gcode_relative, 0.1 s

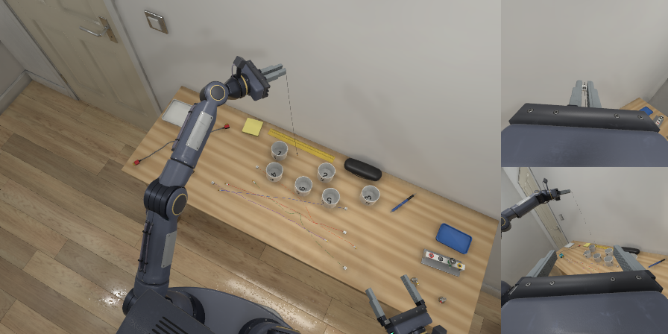R 298 -428 404, 79 61 -7, 57 -78 -26, 110. L 790 11 579, 73 -66 -17, -67 -74 0, 9. Camera 60 -153 1502, 39 15 -91, 29 -96 -4

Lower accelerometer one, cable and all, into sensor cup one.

T2 G91 G1 X0.0 Y0.0 Z0.0 A0.0 B0.0 C0.0 S6.2
